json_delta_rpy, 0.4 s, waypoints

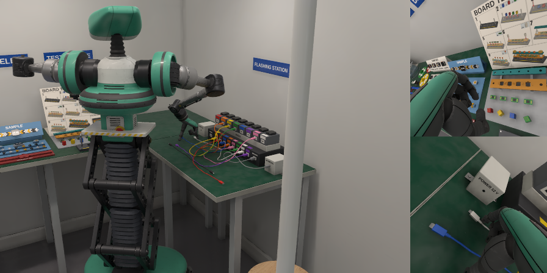R 483 -227 17, -6 8 -100, 61 -79 -10, 72, tips 15 -12 123, 15 106 123, 6 43 74, -10 40 66, -21 39 59. L 375 360 247, -1 1 -100, -25 -97 0, 8, tips 18 -31 107, 18 -64 108, 6 -44 75, -10 -40 66, -21 -39 59. Base. Camera -1654 -577 763, 94 11 -32, 12 -99 0

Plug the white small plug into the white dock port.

{"right": {"position": {"x": 3.1, "y": -4.0, "z": 19.6}, "rotation": {"roll": 0.1, "pitch": 0.1, "yaw": 0.0}, "grip": 0.74, "thumb": {"thumb_x": 0.0, "thumb_y": 0.0, "thumb_z": 0.1}, "index": {"index_x": 0.2, "index_y": 0.0, "index_z": 0.4}, "middle": {"middle_x": 0.5, "middle_y": -0.4, "middle_z": -0.6}, "ring": {"ring_x": -0.1, "ring_y": 0.0, "ring_z": -0.2}, "little": {"little_x": -0.5, "little_y": -0.2, "little_z": 0.1}}, "left": {"position": {"x": 0.0, "y": -0.2, "z": 0.1}, "thumb": {"thumb_x": 0.0, "thumb_y": 0.1, "thumb_z": 0.0}, "index": {"index_x": 0.0, "index_y": 0.3, "index_z": 0.0}, "middle": {"middle_x": 0.0, "middle_y": -0.2, "middle_z": 0.1}, "ring": {"ring_x": -0.1, "ring_y": 0.0, "ring_z": -0.4}, "little": {"little_x": -0.4, "little_y": 0.1, "little_z": -0.1}}, "base": {"forward": 0.0, "left": 0.1, "turn_left": 0.0}}
